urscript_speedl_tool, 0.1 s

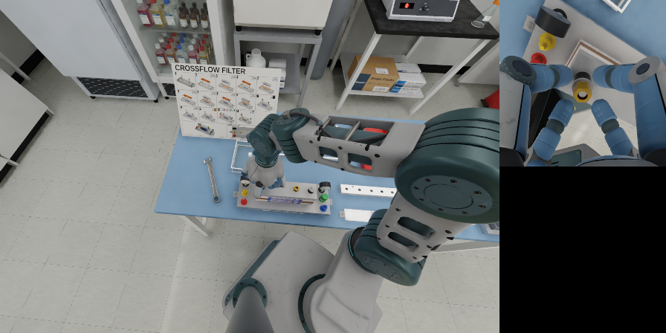R 43 607 257, 0 100 0, 94 0 -33, 36, tips 0 -28 158, 27 0 157, 0 27 157, -27 0 157. Base. Head 43 62. Camera 745, 0 89 46, 100 0 0

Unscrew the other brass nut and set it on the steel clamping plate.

speedl(in_tool([0.000, 0.000, 0.000, 0.00, 0.00, 0.00]), a=5)
rq_move(198)
set_thumb([0.000, 0.000, 0.000])
set_index([0.000, 0.000, 0.000])
set_middle([0.000, 0.000, 0.000])
set_ring([0.000, 0.000, 0.000])
set_base([0.000, 0.000, 0.00])
set_head([0.00, 0.00])
